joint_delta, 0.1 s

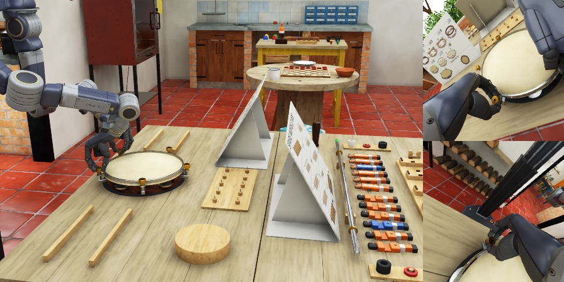R joints 5 65 -83 34 91 -103 -144, 477 -92 70, 0 -1 -100, -99 11 0, 13, tips 14 33 124, 24 61 125, 6 62 124, -10 40 63, -21 40 56. L joints -3 8 -23 96 -16 -73 33, 478 85 70, -1 0 -100, -99 -10 1, 14, tips 16 -32 124, 24 -61 125, 6 -62 125, -10 -40 63, -21 -39 56. Torso joints 709. Base. Camera 1114 -1415 654, -18 93 -33, 98 19 -1

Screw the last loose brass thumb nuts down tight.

R590465544579523567700487t502513496i498493498m500492498r500500498l500501498 L567488525511694556163486t501483495i498508497m499510496r500500498l500500498 B500500500
